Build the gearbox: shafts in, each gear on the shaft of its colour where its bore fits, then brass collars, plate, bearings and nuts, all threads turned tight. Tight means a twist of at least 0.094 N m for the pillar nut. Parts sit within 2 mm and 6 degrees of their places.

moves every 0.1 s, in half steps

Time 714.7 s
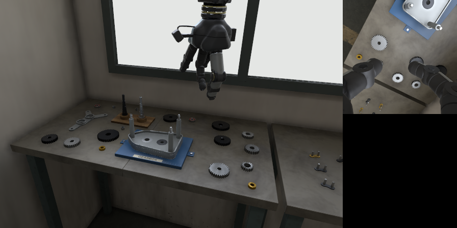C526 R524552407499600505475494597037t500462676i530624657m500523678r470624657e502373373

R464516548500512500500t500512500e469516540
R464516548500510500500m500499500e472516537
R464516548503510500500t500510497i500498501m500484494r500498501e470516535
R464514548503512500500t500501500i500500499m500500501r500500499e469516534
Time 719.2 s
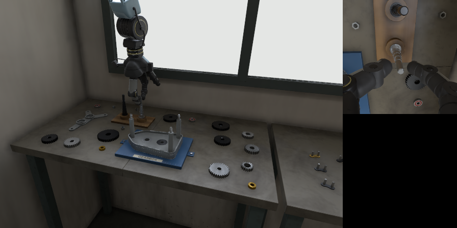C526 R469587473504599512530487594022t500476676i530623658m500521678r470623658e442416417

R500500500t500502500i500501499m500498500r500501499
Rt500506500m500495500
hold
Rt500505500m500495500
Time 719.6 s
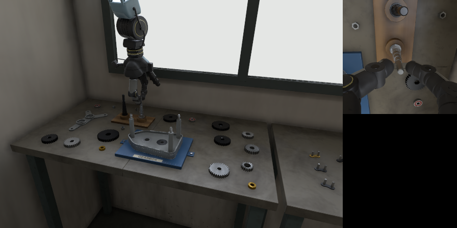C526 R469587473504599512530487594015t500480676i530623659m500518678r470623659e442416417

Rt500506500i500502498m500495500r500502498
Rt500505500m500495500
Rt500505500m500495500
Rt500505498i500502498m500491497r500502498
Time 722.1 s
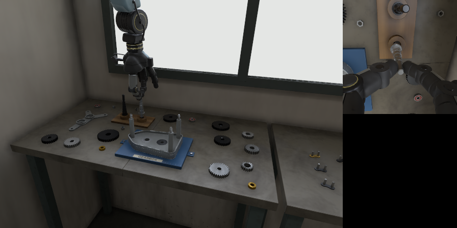C526 R469581471504599512530487594004t500485676i530596676m500513678r470596676e442410415

R516464420t500521490m500468483e539438476
R522470396t500524488m500464479e565438470
R525478384t500527485m500460475e579444467
R522488382t500529483m500456471e588456466
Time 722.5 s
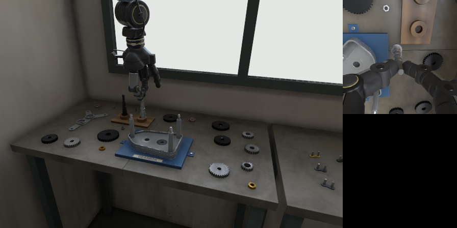C526 R473575452504599513531487594003t500486675i530595676m500512678r470595676e454397409

R520494383t500530482m500454469
R518498394t500530483
R516502414
R512508440e546500485
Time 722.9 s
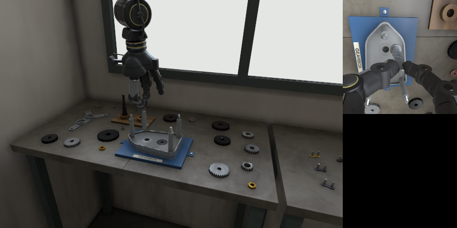C526 R477575431504599513530487594002t500487675i530595676m500513678r470595676e474392402

R505514464e525510496
R501512482e513512501
R501506493e506506500
R503500497499500501500e500502500
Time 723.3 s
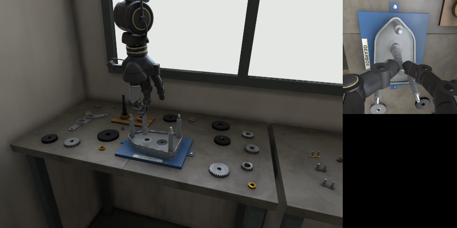C526 R478577426504599512530487594002t500487675i530595676m500513678r470595676e478394401

Re500502500
hold
hold
hold
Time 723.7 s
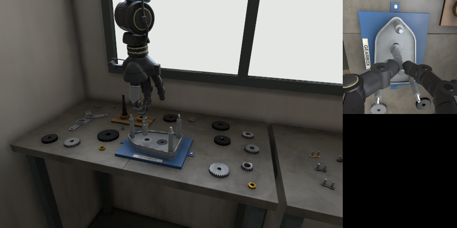C526 R478577426503599512531488594002t500487675i530595676m500513678r470595676e478394401

hold
R504506501
R509514502
R507518501
R503516500
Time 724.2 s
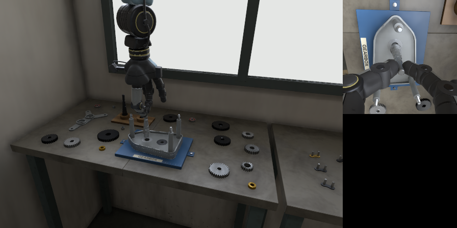C526 R479580426503599512531488594002t500487675i530595676m500513678r470595676e479396402

R500510500
R500506500
R500506500
R501508499
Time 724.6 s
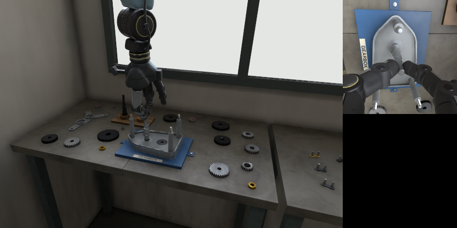C526 R479582426503599512531488594002t500487675i530595676m500513678r470595676e480398403

R501508499
R499508499
hold
R500502500
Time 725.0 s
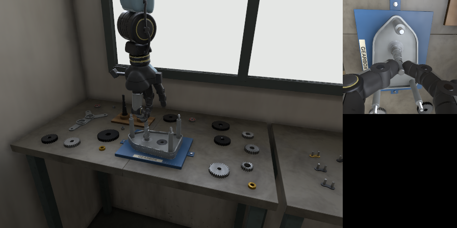C526 R479584426503599512531488594002t500487675i530595676m500513678r470595676e481400403

hold
hold
hold
R500504500
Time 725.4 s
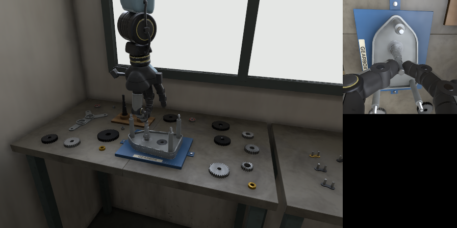C526 R479584426503599512531488594002t500487675i530595676m500513678r470595676e481400403

R500510500
R500514500
R500512500t500522489m500463479
Rt500508497m500486495
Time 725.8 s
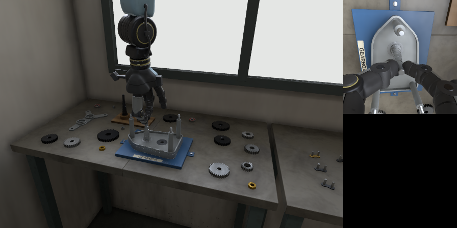C526 R479586426503599512531488594003t500487675i530595676m500513678r470595676e481402404

Rt500499500m500500501
Rm500501500
Rt500500499
Rt500500499m500500499
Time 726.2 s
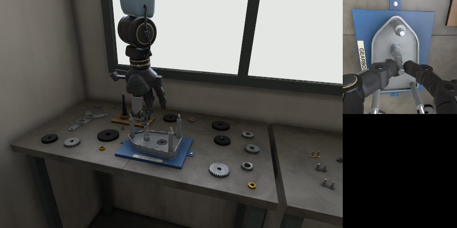C526 R479586426503599512531488594007t500485676i530595676m500515679r470595676e481402404

Rt500498499m500502499
Rt500493500i500510495m500506499r500510495
Rt500489500i500519490m500509499r500519490
Rt500492501i500520488m500507500r500520488
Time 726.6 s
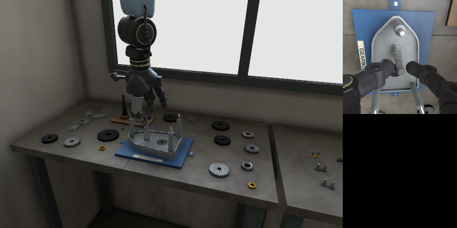C526 R479586426503599512531488594020t500478675i530608670m500521677r470608670e481403404

Ri500516489m500503501r500516489
Ri500510492r500510492
R500496500t500501500i500511491r500511491
R499472499500498500500t500502500i500507494m500497499r500507494
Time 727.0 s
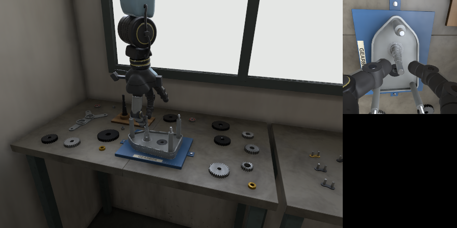C526 R479586426503599512531488594024t500475676i530622659m500523678r470622659e481402404

R496448504500494500500t500501500m500499500
R483440533500486500500
R466450564500478500500i500501499r500501499
R453470590499474499500
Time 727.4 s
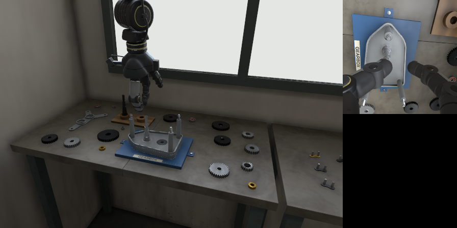C526 R475575434502599512520488597022t500476676i530624657m500522678r470624657e473393403

R448486599499472499500
R448496601500472500500
R448500601500474500500
R448506601500474500500e425532526
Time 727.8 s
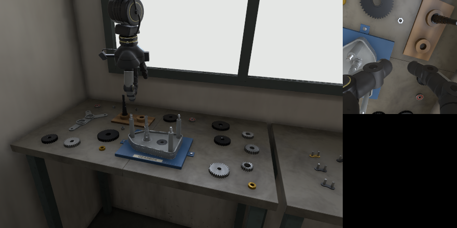C526 R464574455500599511501489599022t500476676i530625657m500522678r470625657e455395408

R446510600501474499500e430540526
R448512599503474500500e444544522
R450514593503474500500e456548522
R461514575501478501500
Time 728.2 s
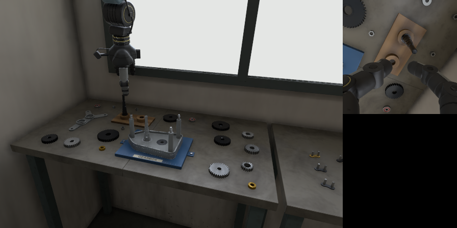C526 R453577474498599511482488598022t500476676i530625657m500522678r470625657e442404413

R471512555500484500500
R486506528
R495500509503498500500
hold
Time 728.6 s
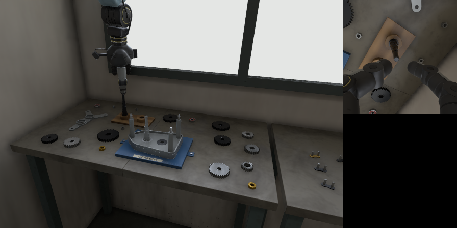C526 R450578480497599511477488597022t500476676i530625657m500522678r470625657e439409415

R503500497
hold
hold
R499514499
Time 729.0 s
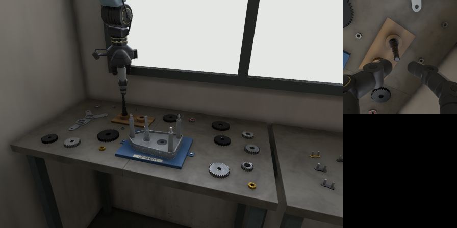C526 R450578480497599512477488597022t500476676i530625657m500522678r470625657e440409415

R497528497
R497536497
R497530500
R499526499
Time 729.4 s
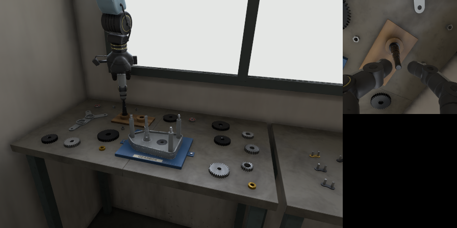C526 R450584479497599512477488597022t500476676i530625657m500522678r470625657e440414416

R500522497
R501514499
hold
hold
Rt500501500m500497500
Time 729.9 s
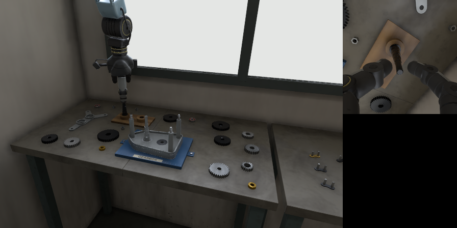C526 R450587479497599512477488597022t500476676i530625657m500522678r470625657e440416417

Rt500504500m500494500
hold
Rt500504500m500494499
Rt500504500m500494499
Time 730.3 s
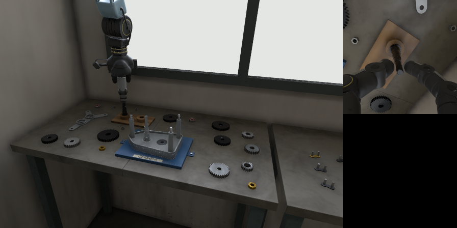C526 R450587479497599512477488597015t500479676i530625657m500517678r470625657e440416417

Rt500504500m500494500
Rt500504500
Rt500499500m500500501
Rt500511496i500497503m500483492r500497503
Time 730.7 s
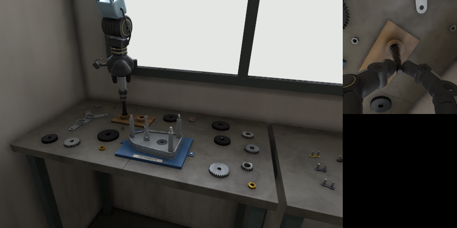C526 R450587479497599512477488597007t500482676i530625657m500513679r470625657e440416417

R500500500t500522489i500493506m500466479r500493506
Rt500531483i500493506m500456469r500493506
Ri500492506r500492506
Rt500530484i500492506m500457471r500492506
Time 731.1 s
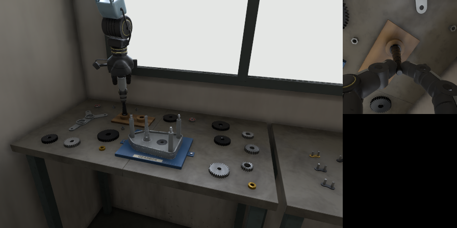C526 R450587479497599512477488597003t500484675i530618663m500510677r470618663e440417417

Ri500492506r500492506
Ri500492505r500492505
Ri500492505r500492505
R501490499i500492505r500492505
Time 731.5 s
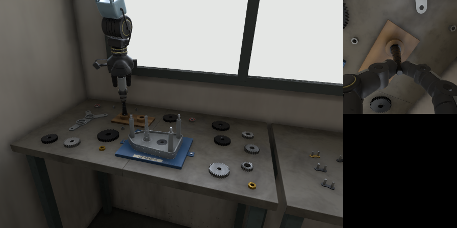C526 R450587479497599512477488597002t500485675i530608669m500510677r470608669e440417417

R501478499i500492505r500492505
R505468494i500492505r500492505
R509466487500502500500
R520462472500506500500
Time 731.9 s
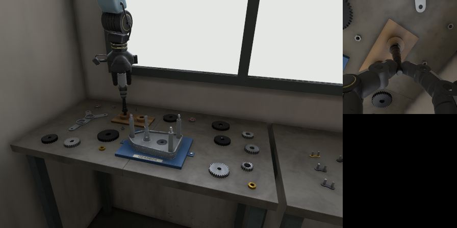C526 R451582478497599512478488597002t500485675i530599675m500510677r470599675e441412416

R535460453500514500500
R548458436500518500500
R557464422499522501500
R563472417499524501500
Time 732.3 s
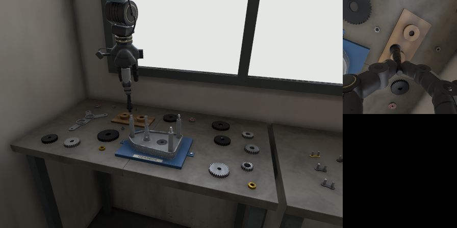C526 R459575466499599513489487599002t500485675i530598675m500510677r470598675e448400411

R563482414499524499500
R564492412499522499500
R564500412499522501500
R567506412499524501500
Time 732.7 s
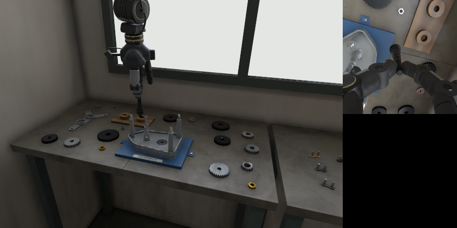C526 R472573449501599513505487599002t500485675i530598676m500510677r470598676e462394406

R567510412500524500500
R561512415499524499500
R561512415497522500500
R553512427499518501500
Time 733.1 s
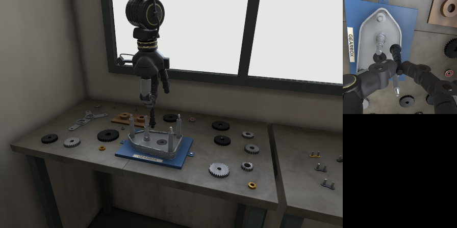C526 R485575432503599512522488597002t500485675i530598676m500510677r470598676e478393401

R544510443500514500500
R527512462500508500500
R515514478
R506514487
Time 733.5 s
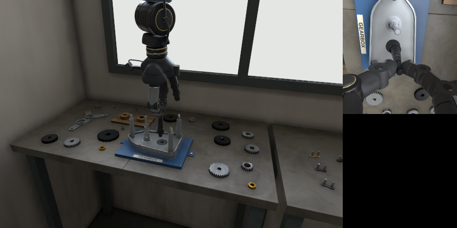C526 R492577423503599512528488595002t500485675i530598676m500510677r470598676e489395397

hold
hold
hold
R500500500
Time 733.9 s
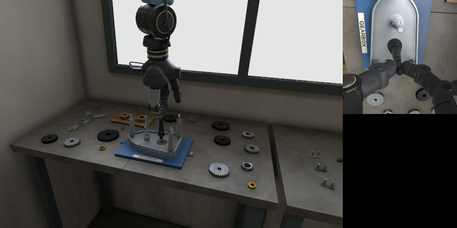C526 R493579422503599512528488595002t500485675i530598676m500510677r470598676e490395397

hold
hold
hold
R500500500
hold
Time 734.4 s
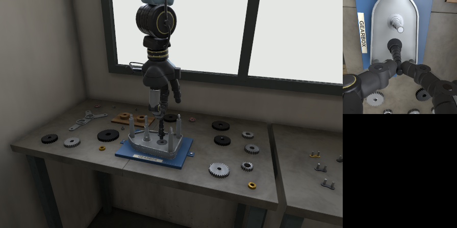C526 R493579422503599512528488595002t500485675i530598676m500510677r470598676e490396397

hold
hold
R503504500
R503508500
R503510500
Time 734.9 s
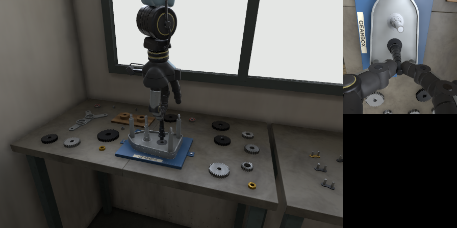C526 R493580422503599511528488595002t500485675i530598676m500510677r470598676e490397397

R500510500
R500510500
R499510499
R500510500
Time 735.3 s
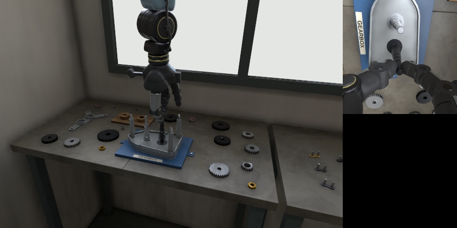C526 R493582422503599512528488595002t500485675i530598676m500510677r470598676e491399398

R499508499
R500504500
hold
hold
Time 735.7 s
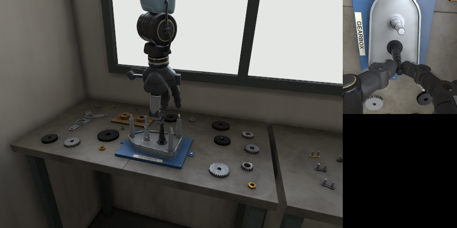C526 R493584422503599512528488595002t500485675i530598676m500510677r470598676e491400398

hold
R501506499
R501512499
R500514500t500529485m500456470r500500499
R500510500t500522489m500465479
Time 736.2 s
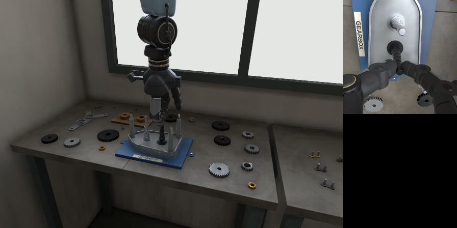C526 R493586422503599511528488595002t500485675i530598676m500510677r470598676e492402399

R499506499t500508497m500487495r500501500
Rt500499500m500500501r500501500
Rm500501500
hold
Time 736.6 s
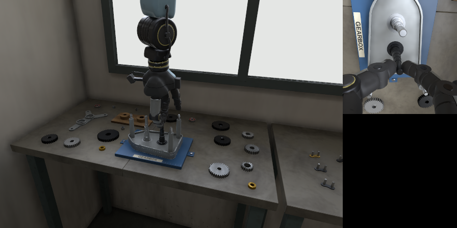C526 R493586422503599512528488595007t500483675i530598676m500513678r470598675e492403399

Rt500499500m500500499
Rt500497500m500501499
Rt500492500i500509495m500508499r500509495
Rt500490500i500515491m500511499r500516491
Rt500493500i500519487m500509500r500520487
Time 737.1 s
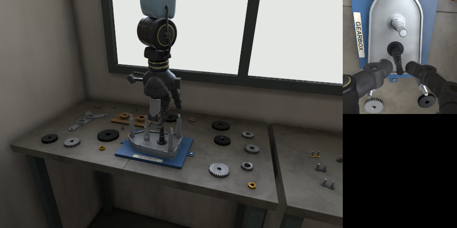C526 R493586422503599512528488595022t500475675i530608670m500521677r470609670e492403399

Rt500498501i500517488m500504501r500517488
Ri500512491r500509492
Ri500508493r500507494
Rr500505496
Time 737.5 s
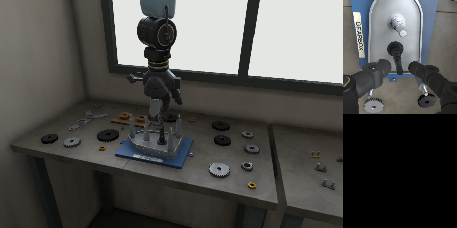C526 R493586422503599512528488595025t500475676i530622660m500523678r470620662e492403399

R500496500t500498500i500502498m500502500r500505496
R494484503t500494500i500505496m500506500r500504496
R486470506500498500500t500491500i500505496m500509500r500502498
R467460513499490499500t500489500i500504496m500511500
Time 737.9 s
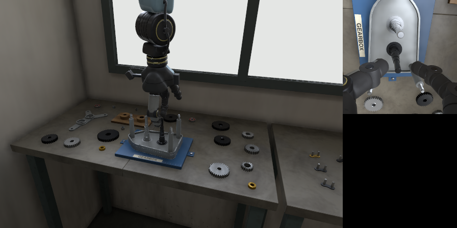C526 R491582423503599512527488595036t500469676i530624658m500529678r470624657e491400399

R447458519497478500500t500488500m500512500r500501499
R432460527496472502500t500487500m500512500
R431466529496470502500t500487500i500504496m500512500
R426474530497470500500t500487500m500512500
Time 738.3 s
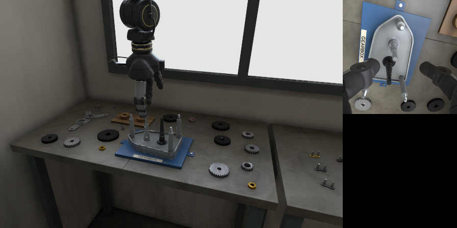C526 R478575428501600510508490599064t500456676i530621660m500543678r470625657e477392401

R423482530497470500500t500489500i500505496m500510500
R422492532496468499500t500493500i500505496
R424504530494468500500i500503497
R426522530496470499500
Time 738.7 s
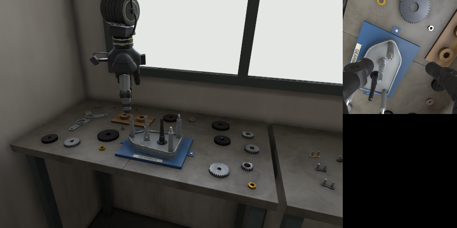C526 R462574435499600507486493599080t500448676i530624658m500550678r470625657e461391405

R432540527497470500500
R440552524497470500500
R449560521497470500500i500504497
R454566520497470500500
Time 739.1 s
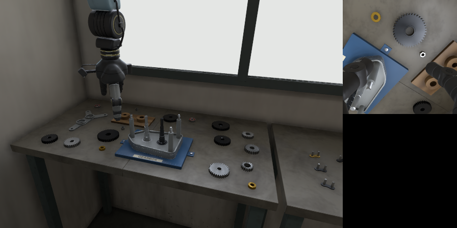C526 R450585439498600504465496594080t500447676i530624658m500551678r470625657e450401411

R457570518499470499500i500502498
R461568516499472499500e453566525
R465564514499474499500e454562520
R472550513499480499500e468548514
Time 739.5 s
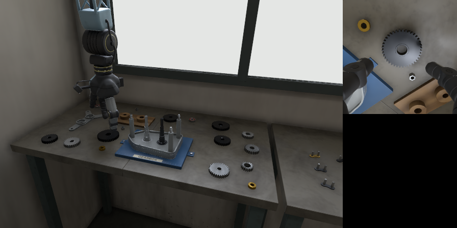C526 R442599442499600502448498585080t500447676i530625657m500551678r470625657e441415417

R480534507499486499500e483536509
R492516503500492500500e493518505
Re499506501
hold
